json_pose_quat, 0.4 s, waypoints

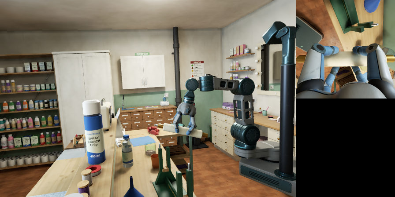R 338 441 279, 18 14 -97, 98 -1 18, 62, tips 0 -40 157, 41 0 157, 0 41 157, -41 0 157. Base. Camera -334 1128 564, 82 -56 -10, -57 -82 -6
{"arm": {"position": [0.338, 0.441, 0.279], "rotation": [0.015, 0.702, 0.702, 0.114], "gripper": 0.062, "thumb": [0.000, -0.040, 0.157], "index": [0.041, 0.000, 0.157], "middle": [0.000, 0.041, 0.157], "ring": [-0.041, 0.000, 0.157]}, "base": [0.000, 0.000, 0.000]}

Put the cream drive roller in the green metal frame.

{"arm": {"position": [0.287, 0.526, 0.278], "rotation": [-0.035, 0.865, 0.492, 0.096], "gripper": 0.048, "thumb": [0.000, -0.023, 0.152], "index": [0.012, 0.001, 0.146], "middle": [-0.004, 0.011, 0.145], "ring": [-0.010, 0.001, 0.144]}}
